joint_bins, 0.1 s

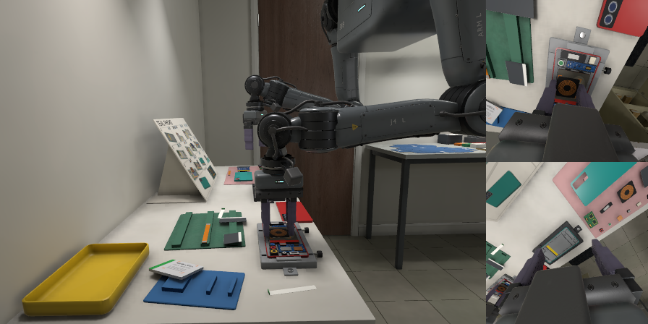R joints -15 7 -6 127 13 -112 25, 330 -250 163, 0 0 -100, -50 -87 0, 94. L joints -20 1 -3 110 -15 -90 -71, 307 210 33, 0 0 -100, -100 -1 0, 41. Torso joints 559. Base. Camera 377 775 273, 0 -99 -17, -100 0 -3

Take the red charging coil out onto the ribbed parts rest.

128 128 128 128 128 128 128 255 128 128 128 128 128 128 128 104 128 128 128 128
